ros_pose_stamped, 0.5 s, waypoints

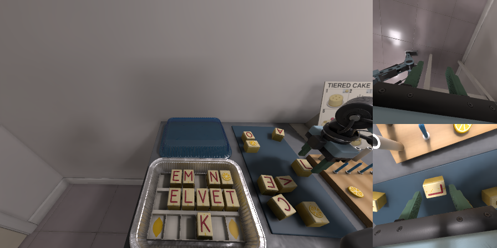R 403 -497 73, 0 0 -100, -96 27 0, 61. L 354 382 159, 1 -1 -100, 98 -19 1, 50. Base. Head -10 38. Camera 220 -16 454, 77 -14 -62, -18 -98 0
right_pose: {position: {x: 0.4027, y: -0.4972, z: 0.0727}, orientation: {x: -0.602, y: 0.798, z: -0.002, w: 0.000}}
right_gripper: {position: 0.0613}
left_pose: {position: {x: 0.3536, y: 0.3820, z: 0.1589}, orientation: {x: 0.772, y: 0.635, z: 0.001, w: 0.004}}
left_gripper: {position: 0.0498}
base: {forward: 0.0000, left: 0.0000, turn_left: 0.000}
head: {pan: -0.182, tilt: 0.669}

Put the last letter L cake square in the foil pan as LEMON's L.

right_pose: {position: {x: 0.4027, y: -0.4971, z: 0.0434}, orientation: {x: -0.604, y: 0.797, z: -0.004, w: 0.001}}
right_gripper: {position: 0.0573}
left_pose: {position: {x: 0.3532, y: 0.3821, z: 0.1585}, orientation: {x: 0.772, y: 0.635, z: 0.001, w: 0.004}}
base: {forward: -0.0002, left: -0.0002, turn_left: 0.000}
